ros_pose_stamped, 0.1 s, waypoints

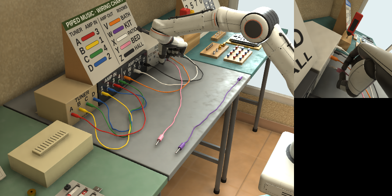R 786 -248 44, 20 -16 -97, -3 -99 15, 0, tips 25 52 154, 26 80 156, 9 64 89, -14 61 79, -31 59 72. Base. Camera 29 1136 800, 45 -72 -52, -85 -53 0
pose: {position: {x: 0.7860, y: -0.2480, z: 0.0439}, orientation: {x: 0.992, y: -0.007, z: 0.102, w: 0.079}}
gripper: {position: 0.0000}
thumb: {thumb_x: 0.0248, thumb_y: 0.0518, thumb_z: 0.1542}
index: {index_x: 0.0260, index_y: 0.0796, index_z: 0.1564}
middle: {middle_x: 0.0092, middle_y: 0.0642, middle_z: 0.0887}
ring: {ring_x: -0.0142, ring_y: 0.0613, ring_z: 0.0792}
little: {little_x: -0.0311, little_y: 0.0594, little_z: 0.0719}
base: {forward: 0.0000, left: 0.0000, turn_left: 0.000}

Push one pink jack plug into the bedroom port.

pose: {position: {x: 0.7947, y: -0.2479, z: 0.0443}, orientation: {x: 0.991, y: -0.006, z: 0.105, w: 0.079}}
thumb: {thumb_x: 0.0257, thumb_y: 0.0633, thumb_z: 0.1492}
index: {index_x: 0.0280, index_y: 0.0680, index_z: 0.1504}
middle: {middle_x: 0.0092, middle_y: 0.0630, middle_z: 0.0899}
ring: {ring_x: -0.0148, ring_y: 0.0611, ring_z: 0.0794}
little: {little_x: -0.0303, little_y: 0.0591, little_z: 0.0724}
base: {forward: 0.0002, left: 0.0000, turn_left: 0.000}
